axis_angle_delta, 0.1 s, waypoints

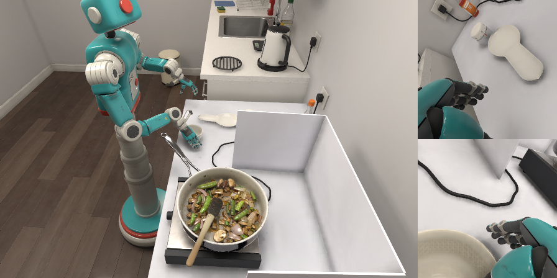R 328 -40 36, 28 35 -89, 61 -78 -12, 63, tips 10 -8 81, 14 69 82, 2 70 83, -9 70 80, -19 69 67. L 269 223 115, 0 0 -100, -100 0 0, 63, tips 10 8 81, 14 -69 82, 3 -70 83, -8 -70 80, -19 -69 68. Camera 424 -909 813, -3 75 -66, 100 5 1

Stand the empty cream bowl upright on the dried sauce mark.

right position: 0.0 0.0 0.1; thumb: 0.0 0.0 -0.1; index: 0.0 0.0 0.0; middle: 0.0 -0.1 0.0; ring: 0.0 0.0 0.1; little: 0.0 0.0 0.0
left position: 0.0 -0.1 0.0; rotation: 0.69 -0.72 0.03 0.1
